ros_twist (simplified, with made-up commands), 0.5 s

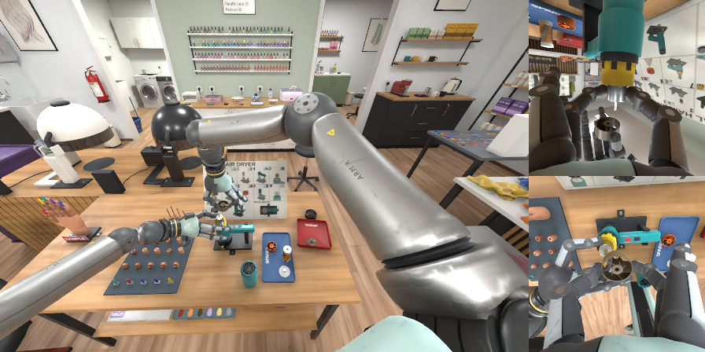R 635 -79 242, 0 -1 -100, -35 -94 1, 35, tips 0 -27 144, 23 84 143, 0 26 146, -23 78 145. L 641 -51 162, 17 -92 -35, 98 18 0, 24, tips 0 22 144, 23 -82 144, 0 -20 146, -23 -82 144. Base. Head -24 36. Camera 137 -32 729, 74 -32 -59, -40 -92 0

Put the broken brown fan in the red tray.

right_twist: {linear: {x: -0.075, y: -0.199, z: -0.061}, angular: {x: 0.00, y: 0.01, z: -0.65}}
right_gripper: {position: 0.020}
right_thumb: {thumb_x: 0.000, thumb_y: 0.000, thumb_z: 0.000}
right_index: {index_x: 0.000, index_y: 0.000, index_z: 0.000}
right_middle: {middle_x: 0.000, middle_y: 0.000, middle_z: 0.000}
right_ring: {ring_x: 0.000, ring_y: 0.000, ring_z: 0.000}
left_twist: {linear: {x: -0.001, y: 0.000, z: 0.000}, angular: {x: 0.00, y: 0.00, z: 0.00}}
left_gripper: {position: 0.041}
left_thumb: {thumb_x: 0.000, thumb_y: 0.023, thumb_z: 0.003}
left_index: {index_x: 0.000, index_y: -0.023, index_z: -0.014}
left_middle: {middle_x: 0.000, middle_y: -0.026, middle_z: -0.001}
left_ring: {ring_x: 0.000, ring_y: -0.023, ring_z: -0.014}
cmd_vel: {linear: {x: 0.000, y: 0.000}, angular: {z: 0.000}}
head: {pan: 0.00, tilt: 0.00}
